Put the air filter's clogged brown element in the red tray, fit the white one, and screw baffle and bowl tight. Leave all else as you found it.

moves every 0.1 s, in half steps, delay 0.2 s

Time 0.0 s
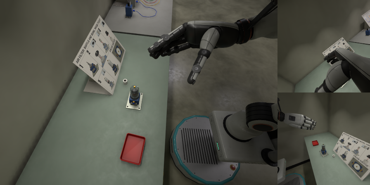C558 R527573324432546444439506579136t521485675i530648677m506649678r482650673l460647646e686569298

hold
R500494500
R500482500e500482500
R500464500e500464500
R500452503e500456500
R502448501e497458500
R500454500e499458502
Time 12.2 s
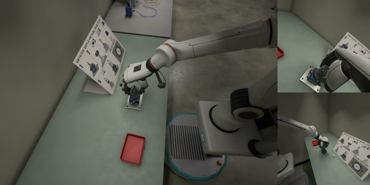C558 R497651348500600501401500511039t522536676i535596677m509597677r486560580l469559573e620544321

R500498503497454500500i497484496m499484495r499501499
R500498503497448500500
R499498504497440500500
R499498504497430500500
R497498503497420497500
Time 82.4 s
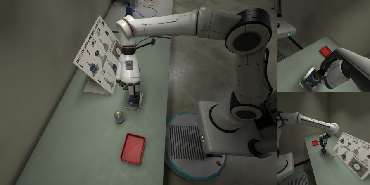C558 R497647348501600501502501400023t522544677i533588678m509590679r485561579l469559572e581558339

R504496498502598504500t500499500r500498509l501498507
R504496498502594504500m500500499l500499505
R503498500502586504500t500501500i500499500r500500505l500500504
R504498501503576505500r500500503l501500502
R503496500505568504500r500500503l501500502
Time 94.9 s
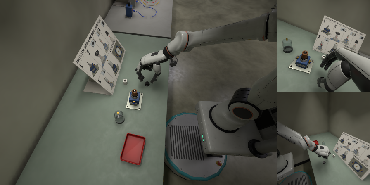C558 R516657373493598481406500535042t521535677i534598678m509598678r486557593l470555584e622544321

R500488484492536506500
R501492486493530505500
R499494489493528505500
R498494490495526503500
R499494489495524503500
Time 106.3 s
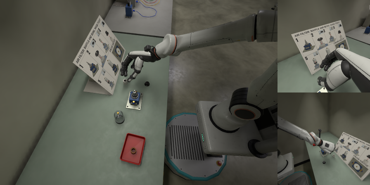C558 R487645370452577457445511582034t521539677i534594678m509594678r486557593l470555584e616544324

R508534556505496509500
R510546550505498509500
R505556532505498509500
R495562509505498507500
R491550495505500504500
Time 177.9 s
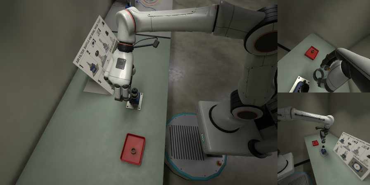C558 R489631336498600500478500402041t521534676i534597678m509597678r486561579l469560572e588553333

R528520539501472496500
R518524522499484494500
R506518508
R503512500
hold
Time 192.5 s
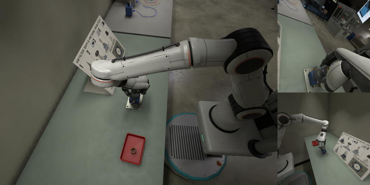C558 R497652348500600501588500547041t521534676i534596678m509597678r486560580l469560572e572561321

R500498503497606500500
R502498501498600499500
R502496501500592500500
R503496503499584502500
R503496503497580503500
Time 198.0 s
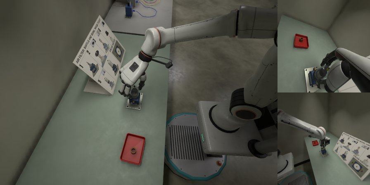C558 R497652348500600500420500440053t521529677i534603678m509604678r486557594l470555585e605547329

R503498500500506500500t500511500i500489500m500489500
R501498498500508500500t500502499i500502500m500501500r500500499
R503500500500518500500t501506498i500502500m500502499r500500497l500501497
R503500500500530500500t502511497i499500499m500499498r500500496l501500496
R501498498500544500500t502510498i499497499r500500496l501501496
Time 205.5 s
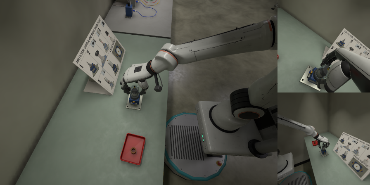C558 R497652348501600501402501521051t521530677i534603678m509603678r486557594l470555584e620544320

R500498500497464503500
R502498501497460503500
R500498500497456500500
R499498502497450500500
R500498503497442500500
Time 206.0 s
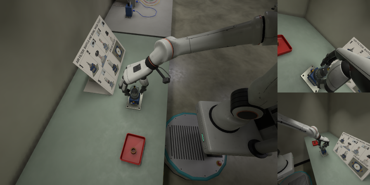C558 R497652348500600501401500486051t521530677i534603678m509603678r486557594l470555584e617544322

R502498501497434500500
R500498500497448500500
R500500503497476500500
R502500501
hold
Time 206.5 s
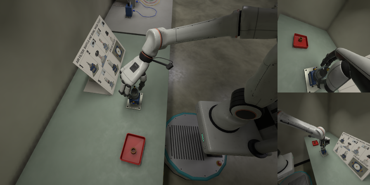C558 R497652348499600501420500440051t521530677i534603678m509603678r486557594l470555584e606546328

Rt500502499
Rt500507499i500494500m500494500
R503498500500504500500t500511500i500489500m500489500
R503498500500506500500t500504500i499499500m500499500
R501498498500506500500t501515497i499497499m499497498r500500497l500500498
R500500500500512500500t503528492i498490497m499490495r500500496l501500496
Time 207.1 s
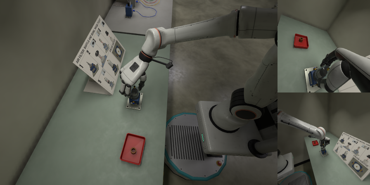C558 R497652348500600500419500441042t521534677i534597678m509598678r486557594l470555584e605546329

R500498500500524500500t504534489i498486496m499486494r500500496l501501496
R500498497500538500500i498486496r500500496l501501496
R500498497502554501500t503536489i498482496m500483495r500500496l501501496
R501498498502558501500r500501496
R501498498502554501500i498482495r499501496l500501497
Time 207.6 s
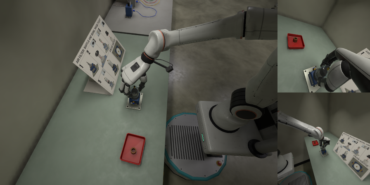C558 R497652348501600500411500453039t521537676i533598678m508597677r486557589l470556580e609545326

R500500500503548500500t504536488i498483495r499501496l500501497
R500500500503542500500
R500500500503536500500r500501497l500501497
R502500501503532500500
R502500501503530500500t505536488r500502498l500501498
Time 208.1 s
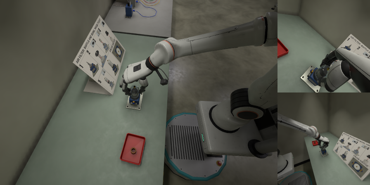C558 R497652348500600499400500504039t521536676i534597678m509597677r486558583l470558574e618544321

R502500501503530500500
R502500501501530498500
R502500501500532500500r499502499
R500500500500536500500
R502500501501540498500
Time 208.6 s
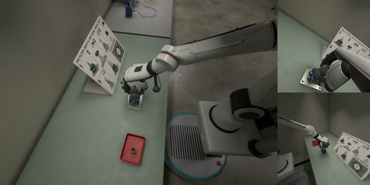C558 R497652348500600500405500531039t522537676i534597678m509597677r486560580l469559572e621544320

R500500503501546498500
R500500503501554498500
R500500503501568498500
R500500503503582497500
R500500503503592497500
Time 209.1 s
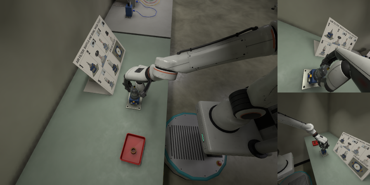C558 R497652348499600499427500569039t522536676i534597678m509597677r485561579l469559572e618544319

R500500503503596497500
R500498503501596498500
R499498504500600497500
R499498504500604497500
R500498503500604497500
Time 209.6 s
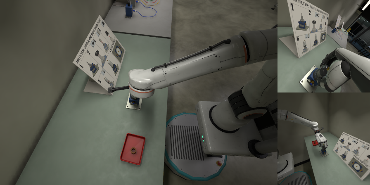C558 R497652347498600500504500600039t523536676i534596678m509596677r485561579l469559572e597548318

R502498504500602497500
R502498504497602497500
R502498504497600497500
R502498504498590499500
R503498503497578500500
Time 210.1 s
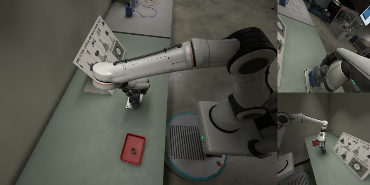C558 R497652348499600501579500561039t522536676i534596678m509597677r485561579l469559572e572561321

R504498501497566500500
R503498500497558500500
R501498498497552500500
R501498498496544502500t510537489
R503496497496524502500t514536489
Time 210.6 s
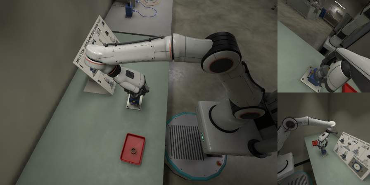C558 R497652348500600502599500485039t517536676i535596678m510598678r485561579l469559572e563570329

R502496494496510502500t517536489m498480493
Rt519536489i496486496
Rt520536489
Rt514524495i497491498m498487496
Rt503506499i500498499m500497499
R501494493t500499500i500501500m500501500
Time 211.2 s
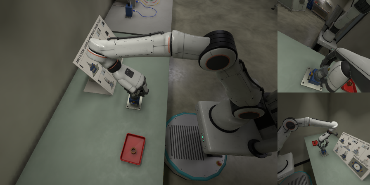C558 R497652349500600501595500468038t511537675i535594677m510599678r485561579l469559572e563570332

Rt500499500m500501500
Rt500499500i500502500m500502500
Rt500499500i500502500m500503500
Rt503493500i500506500m500506500r500499502l500499502
Rt506488500i499514500m499511500r500500505l501497507
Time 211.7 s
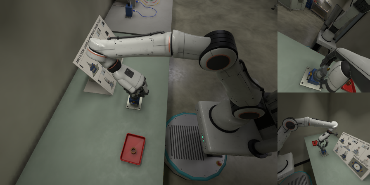C558 R497652348500600500594500466044t511534676i535598678m510601678r485561579l469559572e563570332

R502490501500490500500t507485501i499517500m499514500r500498505l501498505
R502478501500474500500t506484501i499517500m499516500r500497509l502497505
R501464498500460500500t504488500i499511500r500497507l501499506
R503458500500450500500m500504500r500499506
R503456500500448500500t501498500r500500503l500501504
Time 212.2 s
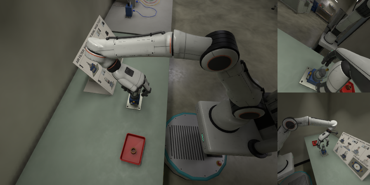C558 R497649348500600500598500478083t519515677i534619678m509620678r486558588l470555579e564570331

R503458500501450498500r500500502
R511456496510458500500
R523452491523466503500r500499501
R534456487531468507500
R537466487534468510500
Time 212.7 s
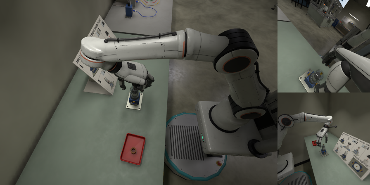C558 R498637348498600504598501522090t521511677i534622678m509622678r486558593l469556584e569564324

R539472488534466512500
R539476488534466515500
R539478488532466518500
R540480489530466520500
R543482492527466520500
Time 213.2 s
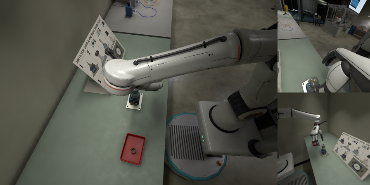C558 R506629346483594529587501549089t521511677i534622678m509622678r486557594l469556584e591551316

R542482493526466522500
R546482491525468523500
R549482491522468523500
R546482494516474521500
R539484496511482515500
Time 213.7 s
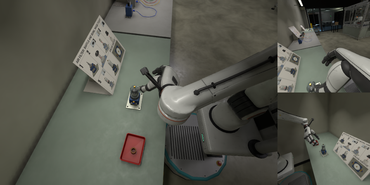C558 R516623343450575542564500577089t521511677i534622678m509622678r486557594l469556584e620544317

R523490498505492507500
R508496499
R502500501
hold
R500500503500500500500
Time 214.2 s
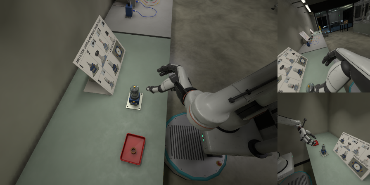C558 R522619342437567540554500584089t521511677i534622678m509622678r486557594l469556584e636544323

hold
R502500501
hold
hold
hold
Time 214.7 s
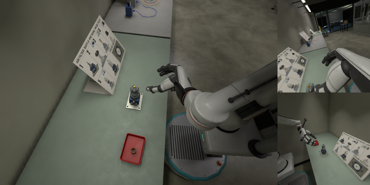C558 R522620342437567540554500584089t521511677i534622678m509622678r486557594l469556584e636544323

hold
hold
hold
hold
hold
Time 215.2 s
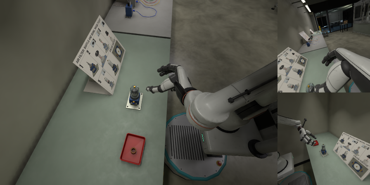C558 R522620342437567540554500584089t521511677i534622678m509622678r486557594l469556584e636544323

done
